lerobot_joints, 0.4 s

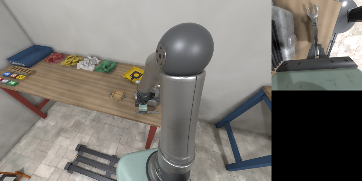R joints -6 17 -1 138 1 25 -76, 375 31 43, 0 0 -100, -99 17 0, 12. Torso joints 471. Head -10 48. Camera 11 137 680, 65 -11 -75, -17 -99 0
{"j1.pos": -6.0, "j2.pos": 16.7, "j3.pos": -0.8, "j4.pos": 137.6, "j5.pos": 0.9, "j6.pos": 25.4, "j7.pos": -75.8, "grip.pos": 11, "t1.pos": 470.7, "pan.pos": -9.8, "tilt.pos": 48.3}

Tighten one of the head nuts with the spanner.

{"j1.pos": -5.7, "j2.pos": 4.5, "j3.pos": 2.7, "j4.pos": 129.9, "j5.pos": -0.7, "j6.pos": 45.3, "j7.pos": -86.8, "grip.pos": 0, "t1.pos": 470.7, "pan.pos": -9.9, "tilt.pos": 48.3}
